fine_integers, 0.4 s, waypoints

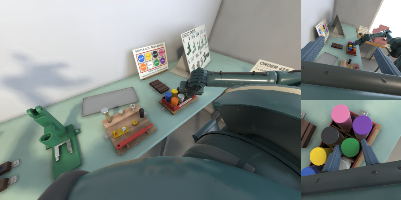R 338 -491 68, 36 -42 -83, -77 -64 -1, 44. L 501 149 430, -2 -100 -7, -100 2 7, 110. Base. Head -36 45. Camera 95 -48 468, 57 -42 -70, -59 -81 0
33798,-49112,6811,25355,-11824,7696,4392,50056,14941,43044,12755,-12203,11100,11000,0,0,0,-6332,7815

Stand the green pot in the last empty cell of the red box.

33780,-49117,8758,25463,-11483,7986,4392,50044,14935,43021,12755,-12203,11101,11000,-13,-4,0,-6324,7806
